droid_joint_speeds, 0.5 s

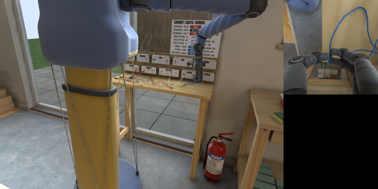R joints 80 81 -106 122 -72 -20 131, 476 -552 940, 0 -10 -99, 100 -2 0, 2, tips 0 -14 159, 15 7 160, -15 12 161. Torso joints 883. Camera -963 -661 1377, 86 34 -37, 38 -93 1

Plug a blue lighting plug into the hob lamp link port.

[0.19, -0.24, 0.06, 0.20, -0.21, 0.04, -0.63, 1.00, 0.000, 0.004, -0.004, 0.000, -0.004, -0.002, 0.000, -0.004, -0.002, 0.005]
